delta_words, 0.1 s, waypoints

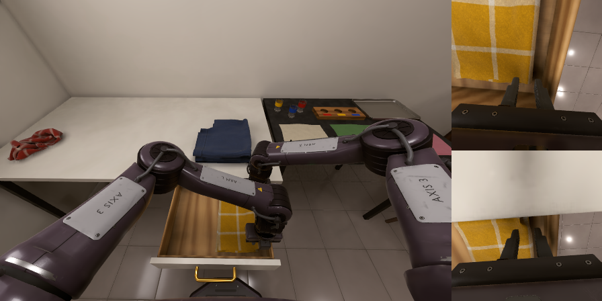R 121 664 350, -1 100 0, 100 1 0, 26. L 120 664 175, 0 100 0, 100 0 -1, 26. Base. Head 0 46. Camera 1407, 0 72 69, 100 0 0

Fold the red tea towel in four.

R left 7 up 31 tipaway 0 L left 7 up 31 tipaway 0 B500499500 E500505
